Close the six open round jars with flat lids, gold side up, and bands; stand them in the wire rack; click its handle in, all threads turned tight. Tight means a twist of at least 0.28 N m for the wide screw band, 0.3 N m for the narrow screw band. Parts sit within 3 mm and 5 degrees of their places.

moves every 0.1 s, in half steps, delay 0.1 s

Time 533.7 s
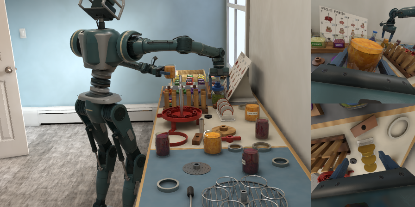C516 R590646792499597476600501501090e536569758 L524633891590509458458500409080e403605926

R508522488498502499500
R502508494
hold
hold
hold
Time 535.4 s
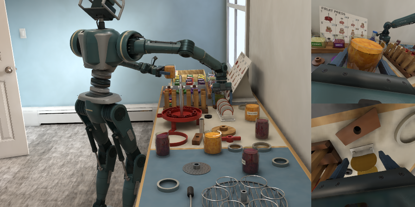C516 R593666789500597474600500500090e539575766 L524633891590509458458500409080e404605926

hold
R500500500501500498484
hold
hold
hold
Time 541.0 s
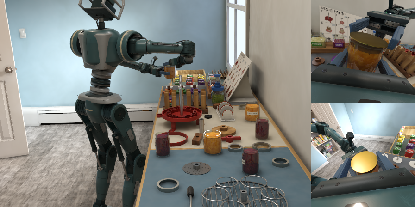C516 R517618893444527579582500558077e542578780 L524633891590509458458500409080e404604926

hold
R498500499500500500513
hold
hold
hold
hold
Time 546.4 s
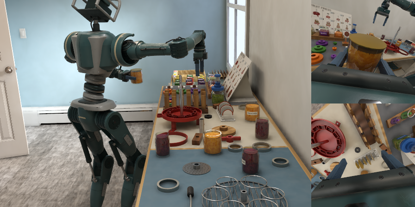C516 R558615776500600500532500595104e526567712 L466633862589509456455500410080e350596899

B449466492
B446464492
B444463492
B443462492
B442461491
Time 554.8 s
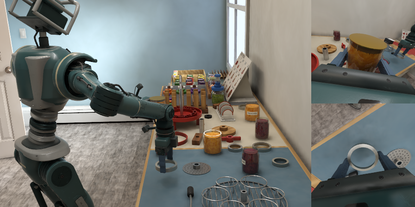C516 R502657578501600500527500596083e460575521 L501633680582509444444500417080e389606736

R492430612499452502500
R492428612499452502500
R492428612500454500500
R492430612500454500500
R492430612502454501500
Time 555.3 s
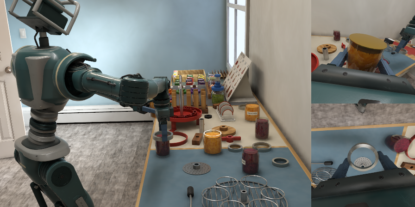C516 R500639608500600499484501599083e480572535 L501633680582509444444500417080e389606736

R492430612502452501500e568462596
R492430612500452500500
R492432614500454500500
R491436616502452501500
R491442620502450501500
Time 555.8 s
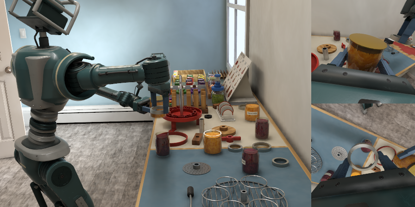C516 R499621638500600499444501583083e498563561 L501633680582509444444500417080e389606736

R491450622500450500500e521462622
R490466624500448500500e511470625
R491480622503448499500e502484620
R492496607503454499500e496494602
R493510587503464499500
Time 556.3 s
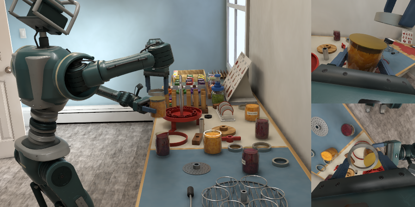C516 R496611670500600499412500548083e503555593 L501633680582509444444500417080e389606736

R496520558500476500500
R499524534500486500500
R499522515
R501516504503498499500
hold
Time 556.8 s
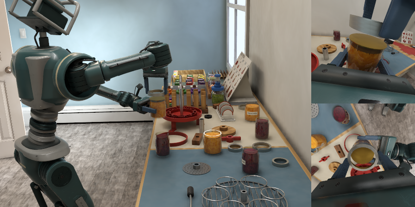C516 R496616682500600499406500533083e501557607 L501633680582509444444500417080e389606736

hold
hold
R498500499
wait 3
R500504500
R503508499
R503512499
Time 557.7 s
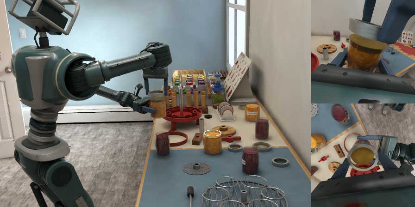C516 R496617682500600500406500533083e501558607 L501633680582509444444500417080e389606736

R502514501
R500512500
R500510500
R500506500
R499504502
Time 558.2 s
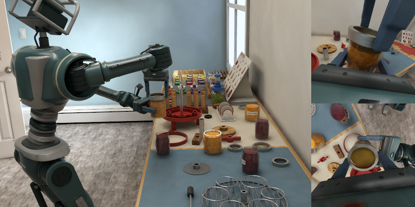C516 R496620682500600500406500533083e502559607 L501633680582509444444500417080e389606736

R497500501
R496500501
R496500499
R499500497
R501500496
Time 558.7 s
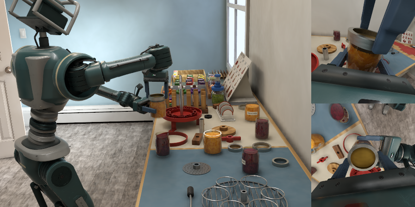C516 R496621682500600500405500533083e502559607 L501633680582509444444500417080e388606736

hold
R500502500
R499502502
hold
hold
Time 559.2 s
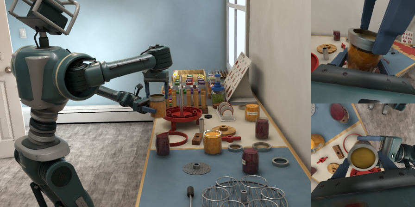C516 R496621682500600500406500533083e502560607 L501633680582509444444500417080e389606736

hold
R500506500500500500504
R500510500500504500500
R500508500500524500500
R500502500500548500500
R498502499498578499500
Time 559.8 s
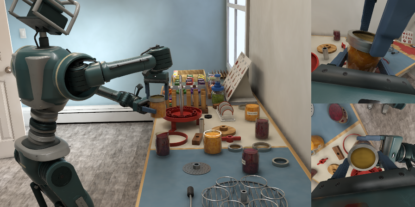C516 R496622682500600500408500539083e502560607 L501633680582509444444500417080e389606736

R498502499500602500500e498488499
R498502499500612500500
R498502499500614500500
R497502501500614500500
R499502502500614500500
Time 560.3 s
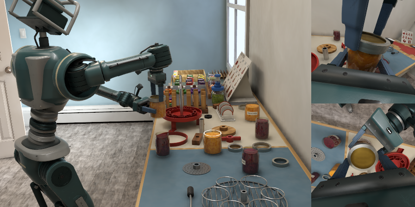C516 R496622682500600500472500596083e501558608 L501633680582509444444500417080e388606736

R499502502502614501500
R497502501503616499500e498488499
R498502499503616499500
R497502501503614499500 L501496498500500500500
R499502502503614499500 L501496498
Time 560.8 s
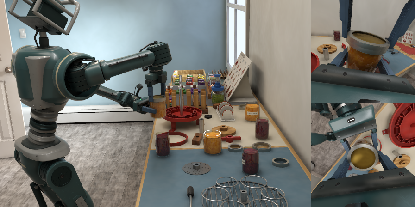C516 R496623682500600499569500572083e501556608 L501633680582509444444500417080e388606736

R499502502501614498500
R499502502501614498500e496488505
R499502502503616499500
R499502502503616499500
R501502503501614498500e495484502
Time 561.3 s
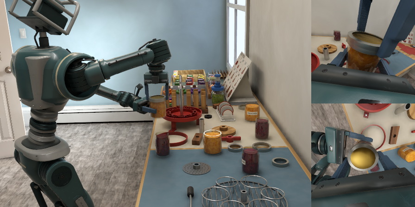C516 R496623682500600499597500476083e500554608 L501633681582509444444500417080e388606736

R501502503501614498500
R501502503501614498500
R500502500501616498500
R500502500501616498500
R502502501501614498500
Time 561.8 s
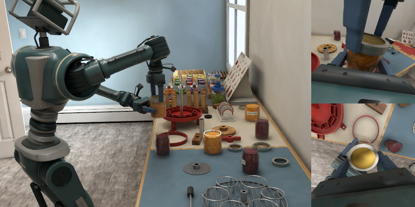C516 R496623682500600500528500404083e499550609 L501633681582509444444500417080e389606736

R502502501501614498500e494482506
R502502501501614498500
R502502501501610498500
R502502501501592498500
R502502501501568498510
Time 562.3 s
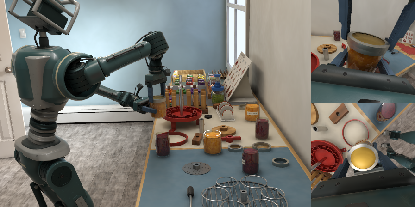C516 R496623682500600499432499427083e498547610 L501633680582509444444500417080e389606736

R502502501501536498509
hold
R498500499500502500500
R498498499500496500500
R500498500500476500500
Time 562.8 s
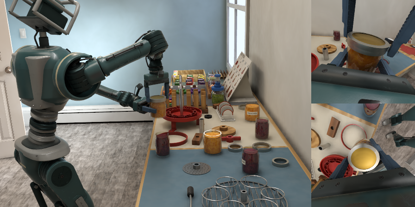C516 R496624682500600499412500452092e497546611 L501633680582509444444500417080e389606736

R500500500500452500500
R500500500500422500500
R500498500500398500500e504510495
R498500499500386500500
R498500499500384500500
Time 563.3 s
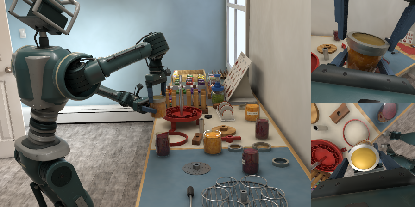C516 R496624682500600500450500414092e498548610 L501633680582509444444500417080e389606736

R500500500500384500500
R500500500500392500500e503508497
R500500500500432500500
R498498499500474500500
hold
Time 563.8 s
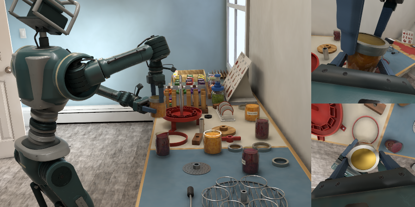C516 R496624682500600500539500408092e499551609 L501633680582509444444500417080e389606736

hold
R500500500500454500500
R500500500500406500500
R500500500500386500500
R498500499500386500500
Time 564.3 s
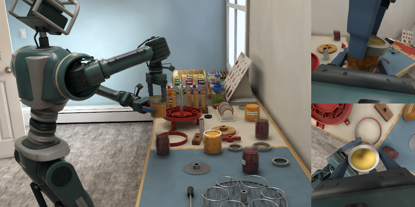C516 R496623682500600500568500427092e500552609 L501633680582509444444500417080e389606736

R498500499500384500500
R498500499500384500500e502506501
R500498500500384500500
R500498500498384499500
R500500500498384499500
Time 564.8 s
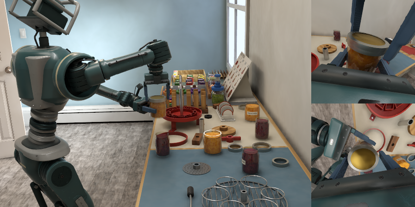C516 R496623682500600500597500523092e501555608 L501633680582509444444500417080e389606736

R498500499499386502500
R498500499499386502500e501506496
R500500500500384500500
R500498500500384500500
R500500500500388500500
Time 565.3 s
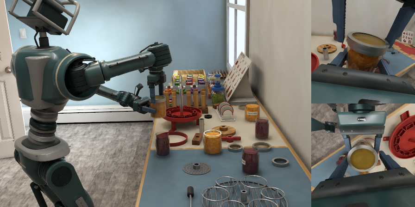C516 R496623682500600500528500596092e501558608 L501633680582509444444500417080e389606736

R500500500500408500500
R498500499500434500486e500500500
R498500499500464500500
hold
R500498500500498500500
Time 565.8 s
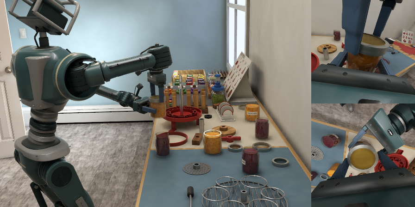C516 R496623682500600500457500590084e502559608 L501633681582509444444500417080e389606736

R500498500500504500500
R500500500500524500493
R500500500500550500504
R500500500500580500500
R499500502500602500500
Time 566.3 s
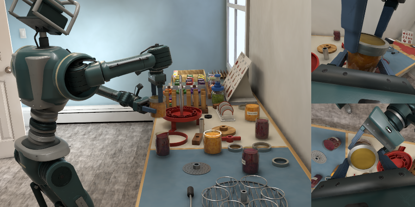C516 R496623682500600499473501596083e501559608 L501633680582509444444500417080e389606736

R499500502501614498500e497488501
R499500502503616499500
R500498500503616499500
R500500500503616499500
R500500500501616498500e497488501
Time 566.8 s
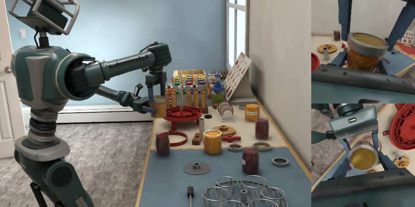C516 R496624682500600499567500575083e501557608 L501633680582509444444500417080e389606736

R499500502501616498500
R499498502501616498500
R500500500501616498500e496484499
R500500500501616498500
R498498499501614498500
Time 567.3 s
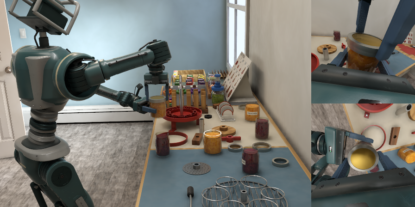C516 R496624682500600500598500479083e500554608 L501633680582509444444500417080e389606736

R498500499501600498500
R497500497500580500500
R496500499499564502500
R500500500500552500500
R500500500500538500492
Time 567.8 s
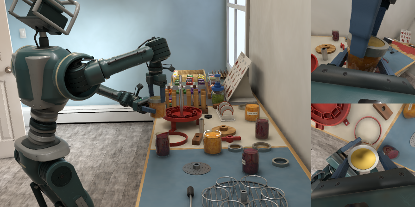C516 R496624682500600500553500415084e500552609 L501633680581509442442500418081e389605737

R498500499500524500500
R498500499500512500500
hold
hold
hold
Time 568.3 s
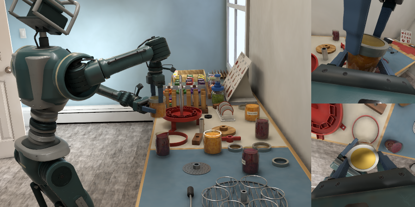C516 R496624682500600500538500407082e500552609 L501633680581509442442500418080e389605737

hold
R500500500500506500490
hold
L502498501500496500528
hold
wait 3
